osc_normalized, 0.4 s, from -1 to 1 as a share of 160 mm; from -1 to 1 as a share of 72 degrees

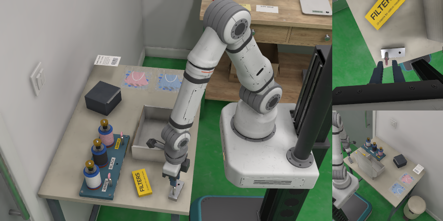R 346 208 101, -1 -1 -100, -36 -93 1, 20. Base. Camera 361 985 1182, 1 -72 -70, -100 -2 0

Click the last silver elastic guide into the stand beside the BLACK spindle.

[0.005, 0.000, -0.058, 0.000, 0.000, 0.000, 0.63, 0.000, 0.000, 0.000]
